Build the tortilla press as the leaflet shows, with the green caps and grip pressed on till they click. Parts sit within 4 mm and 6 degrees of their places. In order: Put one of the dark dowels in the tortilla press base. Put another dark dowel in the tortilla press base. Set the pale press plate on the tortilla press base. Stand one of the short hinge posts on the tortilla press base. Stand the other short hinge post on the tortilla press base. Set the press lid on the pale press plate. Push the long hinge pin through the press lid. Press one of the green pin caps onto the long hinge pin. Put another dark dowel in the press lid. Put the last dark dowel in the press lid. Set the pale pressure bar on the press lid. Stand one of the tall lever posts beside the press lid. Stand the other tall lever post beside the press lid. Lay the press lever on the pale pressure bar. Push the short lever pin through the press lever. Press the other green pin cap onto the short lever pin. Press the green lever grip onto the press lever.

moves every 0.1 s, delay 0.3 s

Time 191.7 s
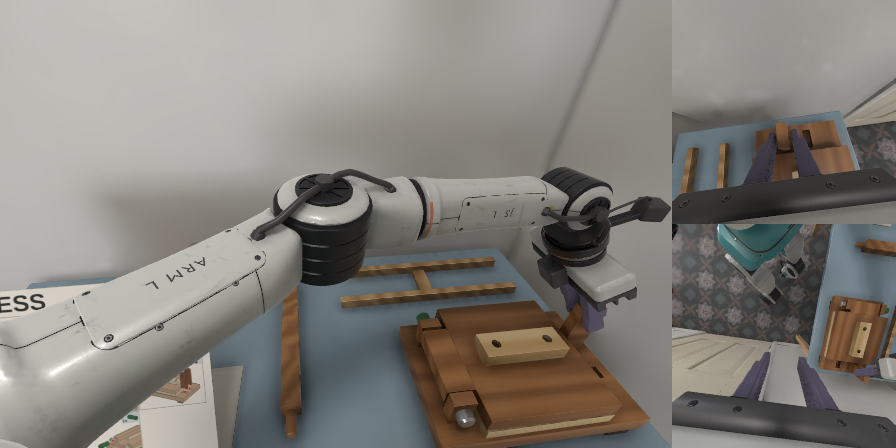C534 R590552254500600500490500599050e622509190 L604602332550587505511500401027e498540308

hold
L500498500
L500490500
L500481500501500500500
L500475500
L498474500501501501530
L489477501502504504500
L477481502503506506500
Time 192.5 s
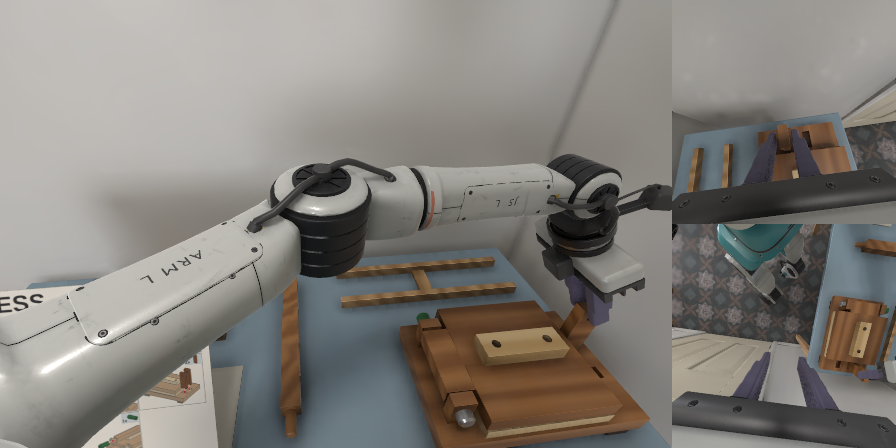C534 R590552254500600500490500599050e622509190 L604597332550587506511501401027e498538309

L459488505503506506500
L444495509502505506500
L436501512500500507500
L435504512497494507500
L435506511496490508500
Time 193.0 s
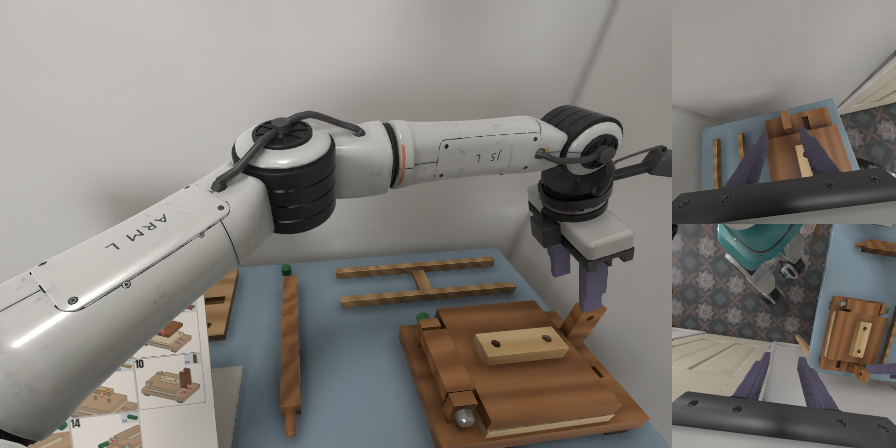C534 R590553254500600500490500599050e622509190 L590587334543590507503506400057e490529314

L435506512495488508500
L435505512495486507500
L434504511495485507500
L434503511496484507500e453493502
L434503512496483506500e453493499
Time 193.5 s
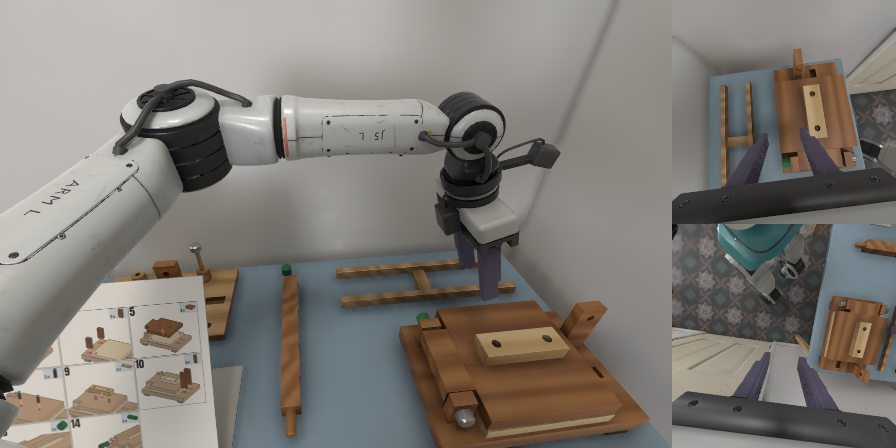C534 R590553254500600500490500599050e622509190 L555589341531595507517502401057e463525326

L434502512496483506500
L435501511497482506500
L435500511497481506500
L435499511497481506500
L434498510498481505500
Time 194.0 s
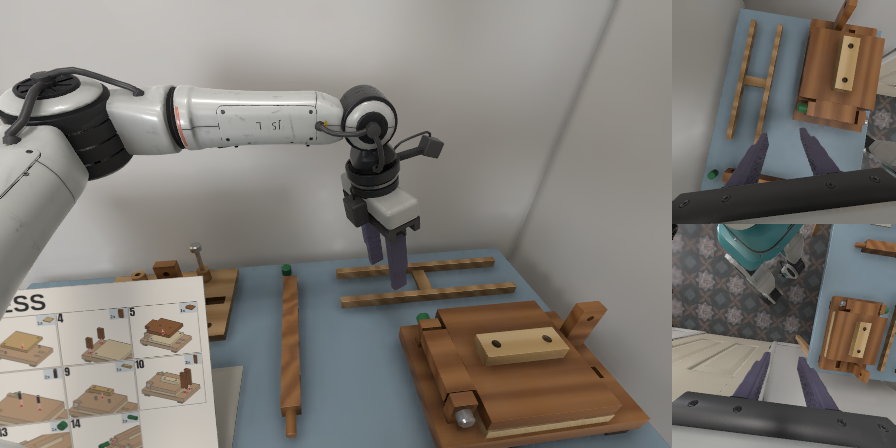C534 R590553254500600500490500599050e623509190 L520590347518598508546499411057e436523327

L434498510498480505500e459501483
L435497511498479505500
L436495510499479505500
L436495510499478505500
L435495510499477504500
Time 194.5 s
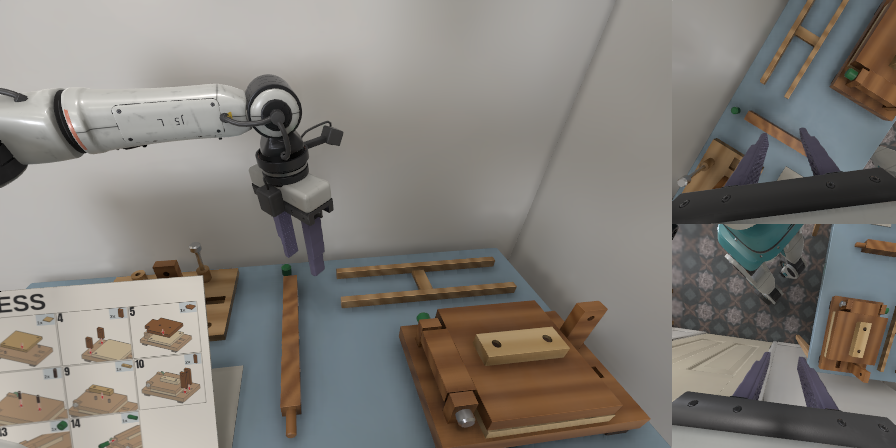C534 R590552254500600500490500599050e623509190 L484589353507599509575501434057e412523320

L435496510499477504500
L436497509500476504500
L436499509500475503500
L438503509499475501500
L446515509497480499500
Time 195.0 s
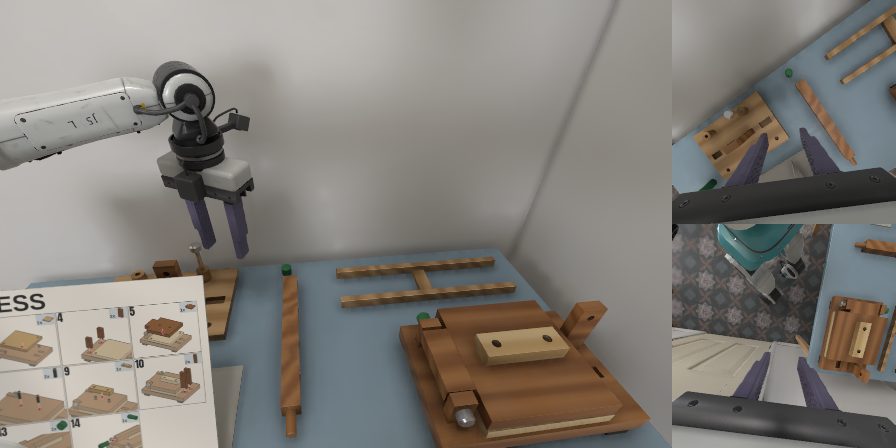C534 R590552254500600500490500599050e623509190 L449586358496600508595506470057e394529309

L457526508497486497500
L474530505498491496500
L489527503498495496500
L497517502499497498500
L500508501
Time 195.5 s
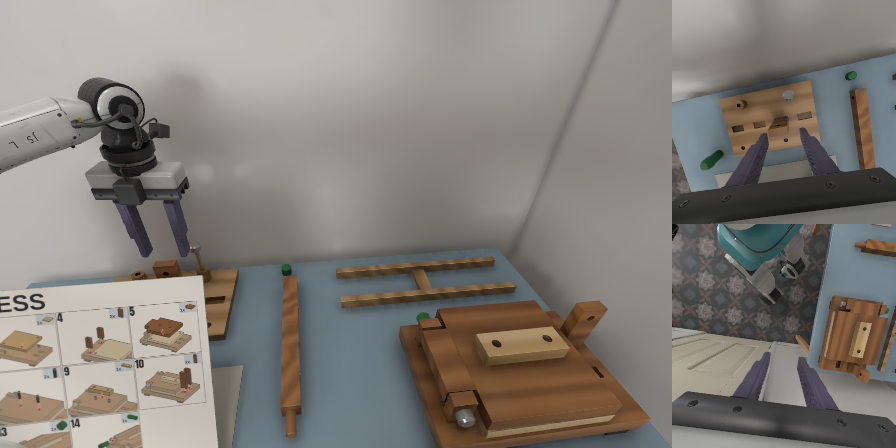C534 R590552254500600500490500599050e622509190 L420594363497600502600503507057e384536299

L500503500500500500500
hold
hold
hold
hold
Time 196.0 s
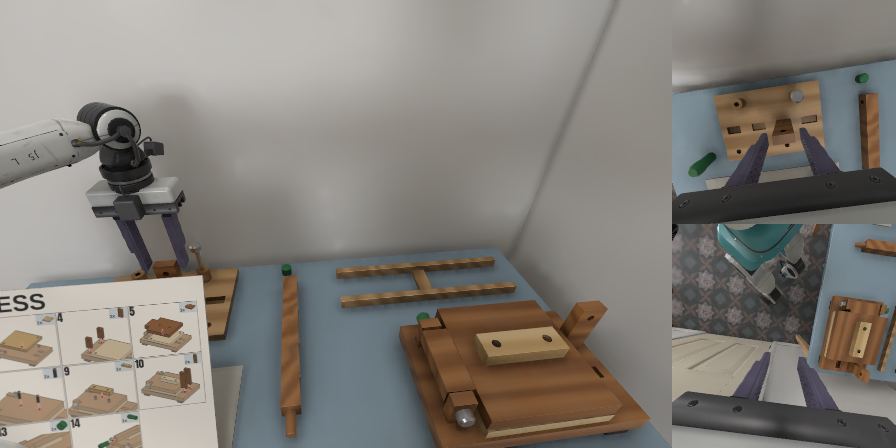C534 R590552254500600500490500599050e622509190 L419600363500600500599500511057e383537298

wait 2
L500506500
L500513499
L500515499
L500512499
L500508499
L500504499
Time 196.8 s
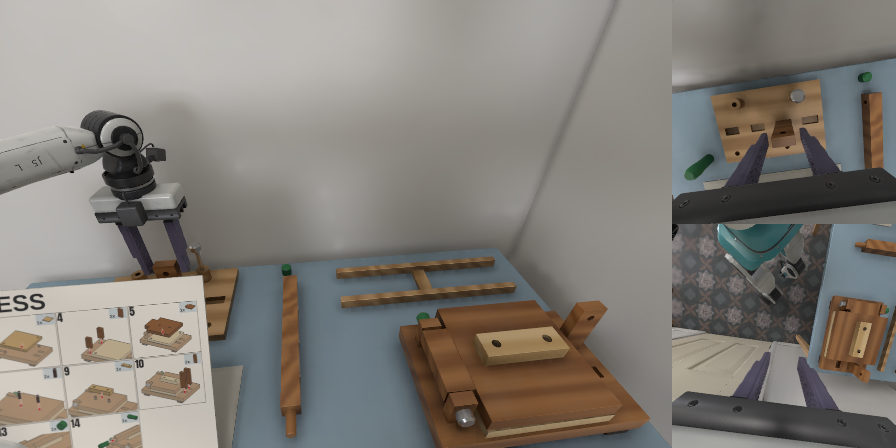C534 R590552254500600500490500599050e622509190 L419604363500600500599500510057e383538298

hold
hold
L500500500500500500460
L500500500500500500460
L500500500500500500460
L500500500500500500460
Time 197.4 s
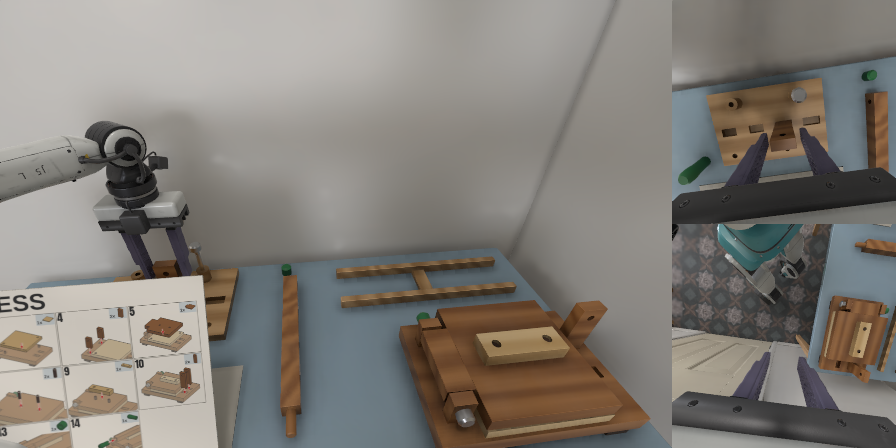C534 R590552254500600500490500599050e622509190 L419607363500600500599500510057e382538297

L500500500500500500490
L500500500500500500490
L500500500500500500490
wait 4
L500490500
L501481498
L508477486
L515479474
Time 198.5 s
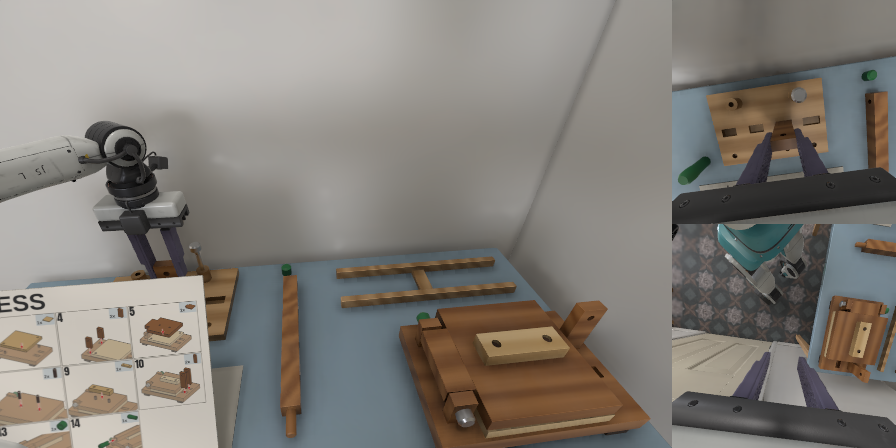C534 R590552254500600500490500599050e622509190 L419607363500600500599500510039e382538297

L515485472
L510491475
L506495484
L503498492
L502499497
